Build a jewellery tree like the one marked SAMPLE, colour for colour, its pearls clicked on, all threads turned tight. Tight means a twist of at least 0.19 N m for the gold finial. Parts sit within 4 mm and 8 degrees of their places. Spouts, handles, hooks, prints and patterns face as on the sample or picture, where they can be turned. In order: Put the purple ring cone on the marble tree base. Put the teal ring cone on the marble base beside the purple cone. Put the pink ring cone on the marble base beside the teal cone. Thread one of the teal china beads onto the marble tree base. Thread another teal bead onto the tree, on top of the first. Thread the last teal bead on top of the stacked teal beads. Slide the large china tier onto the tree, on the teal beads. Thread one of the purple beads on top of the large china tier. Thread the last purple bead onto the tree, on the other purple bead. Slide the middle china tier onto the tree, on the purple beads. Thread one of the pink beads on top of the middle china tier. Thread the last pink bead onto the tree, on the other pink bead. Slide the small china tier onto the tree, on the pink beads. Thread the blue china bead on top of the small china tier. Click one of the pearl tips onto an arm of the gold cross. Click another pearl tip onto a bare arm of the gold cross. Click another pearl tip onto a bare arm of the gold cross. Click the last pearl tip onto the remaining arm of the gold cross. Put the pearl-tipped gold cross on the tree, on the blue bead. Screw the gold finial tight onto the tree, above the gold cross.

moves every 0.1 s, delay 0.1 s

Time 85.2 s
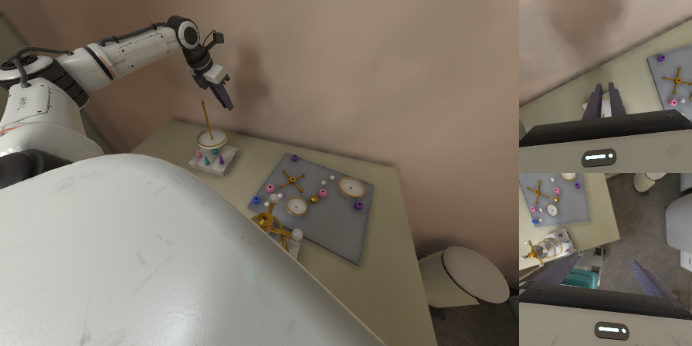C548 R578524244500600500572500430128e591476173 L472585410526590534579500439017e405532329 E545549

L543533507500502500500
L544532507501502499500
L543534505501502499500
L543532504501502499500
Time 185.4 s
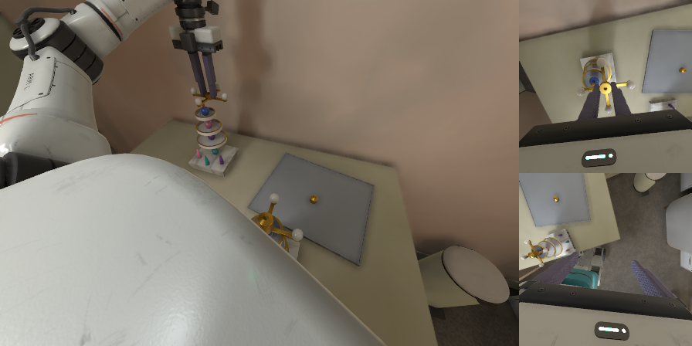C548 R578524244500600500572500430128e591476173 L456565393501600499594499466027e415522335 E545549

L490501505
hold
hold
hold
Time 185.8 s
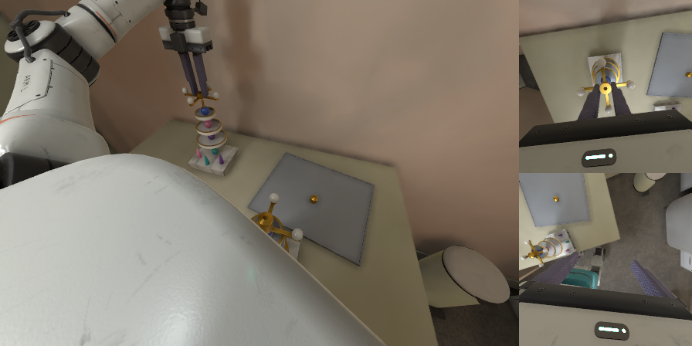C548 R578523244500600500572500430128e591476173 L450565396500600500595500470027e414522334 E545549

L500500500
L501502500
L501504500
L500505500
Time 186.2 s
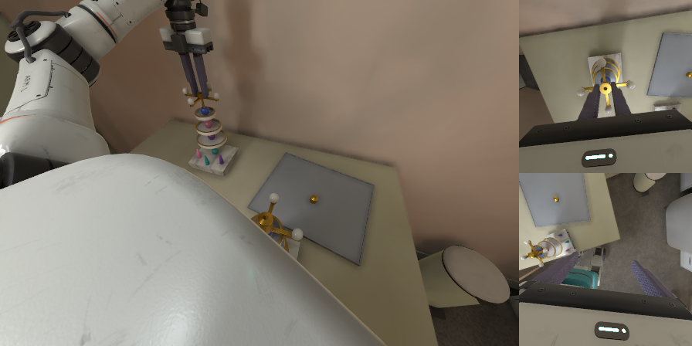C548 R578524244500600500572500430128e591476173 L450566396500600500595500470027e414522334 E545549

L500505500
L500505500
L500505499
L500505499
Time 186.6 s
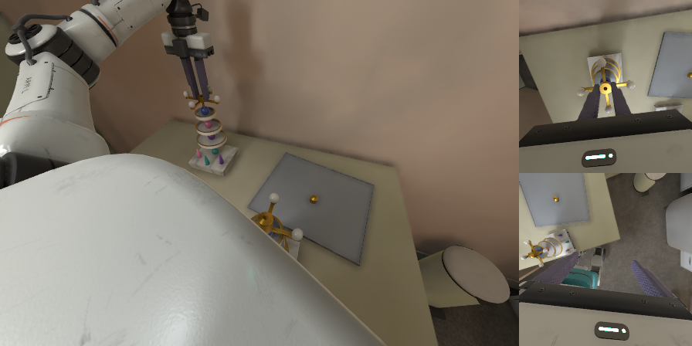C548 R578524244500600500572500430128e591476173 L450569396500600500595500470027e414523334 E545549

L500505500
L500505500
L501505500
L500505500
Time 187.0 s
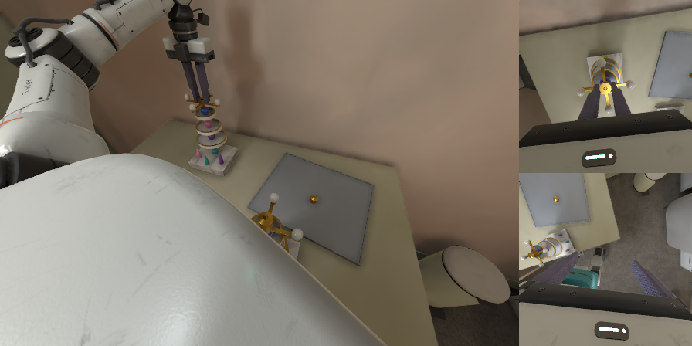C548 R578524244500600500572500430128e591476173 L450572396500600500595500470027e413524334 E545549

L500505500
L500505500
L500505500
L500505500500500500510
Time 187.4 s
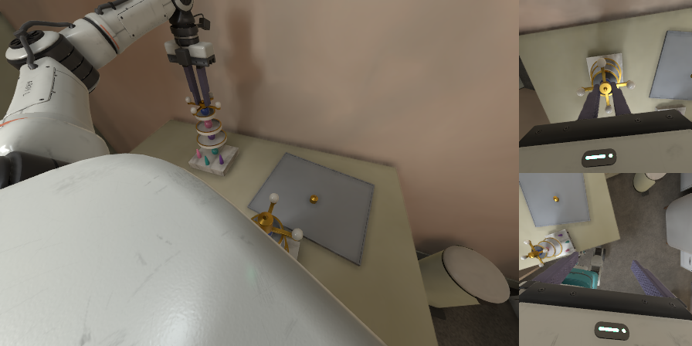C548 R578524244500600500572500430128e591476173 L450574396500600500595500470027e412525334 E545549

hold
L500501500
hold
hold
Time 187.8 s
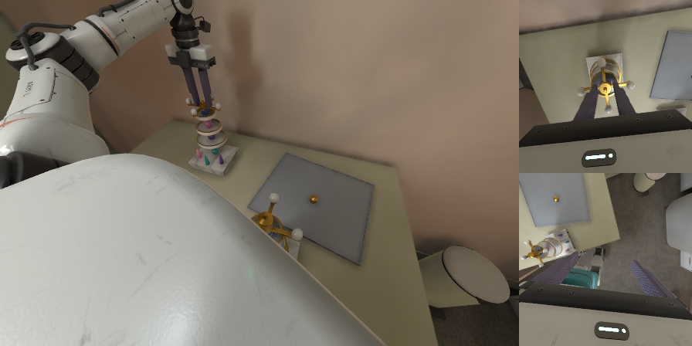C548 R578524244500600500572500430128e591476173 L450575396500600500595500470037e412525333 E545549

hold
L502492499500499500500
L505484497500498500500
L518481490500495500500
L531485481500492500500
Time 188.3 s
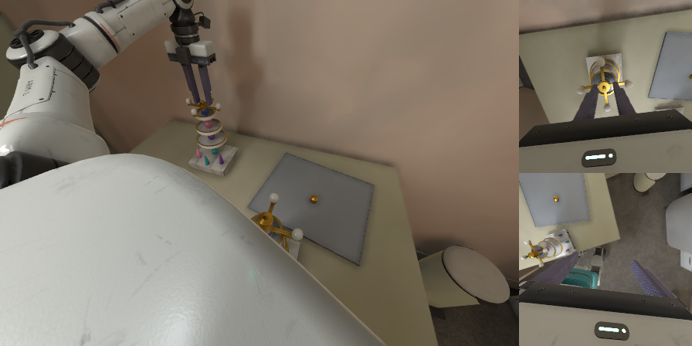C548 R578524244500600500572500430128e591476173 L451572395500600500596500471037e413525334 E545549

L541494476500489500500
L544504474500488500500
L544514474499488499500e507495503
L542520475499488499500
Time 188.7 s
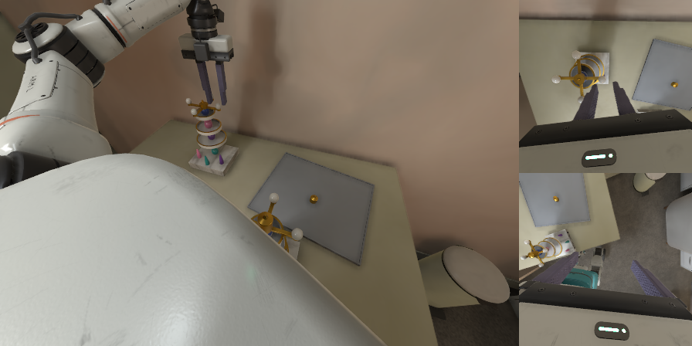C548 R578524244500600500572500430128e591476173 L467569386499600501599501486037e416523335 E545549

L541524475500488499500
L541528476500488499500
L540528477499488499500
L539528477499489499504
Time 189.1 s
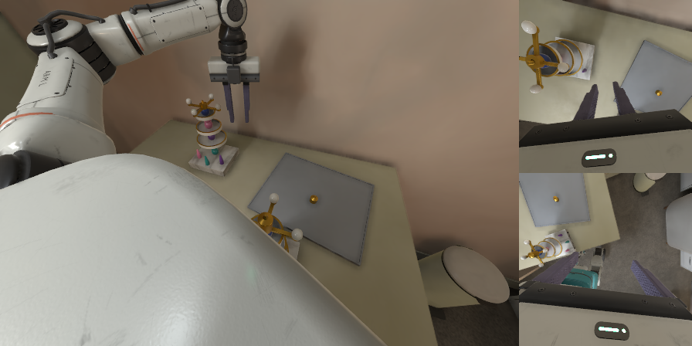C548 R578524244500600500572500430128e591476173 L486579375500600501600500504037e421522338 E545549

L539528477500489499500
L539528477500488500500e526496508
L539528476500488500500
L539527477500488499500
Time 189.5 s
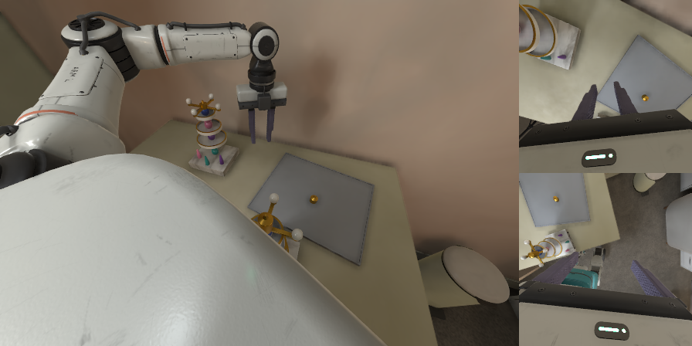C548 R578524244500600500572500430128e591476173 L503592365499600500598501522041e432521342 E545549

L539528477500489499500
L539528477500489499500
L539527477500488499500e538504503
L539527477500488499500
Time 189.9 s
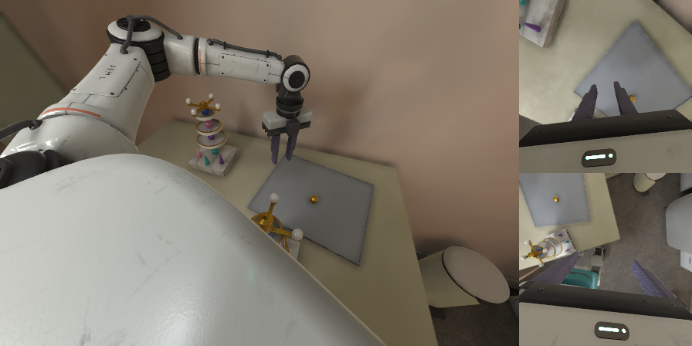C548 R578524244500600500572500430128e591476173 L521604354499600500592501538041e448523345 E545549

L539527477500489499500
L539528478500489499500
L537527478500489499500
L534524480500490499500e536511493
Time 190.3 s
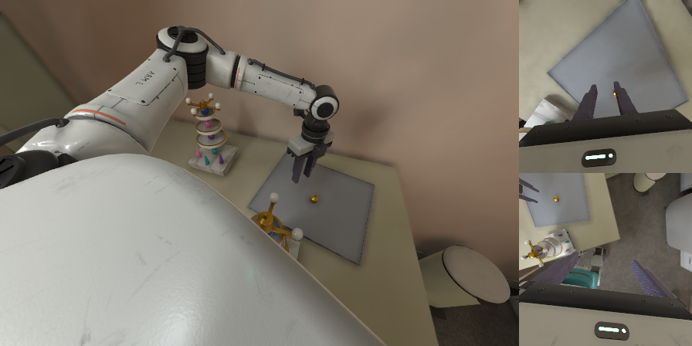C548 R578523244500600500572500430128e591476173 L538616344499600500584501554041e466526345 E545549

L526518485500492499500e527507493
L517512490500495499500
L508506495
hold
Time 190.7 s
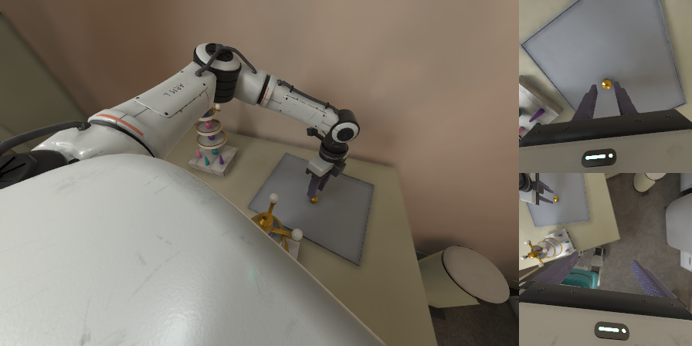C548 R578524244500600500572500430128e591476173 L549625338500600500577500564041e479531342 E545549

L500500500500500500500
hold
hold
L499505501
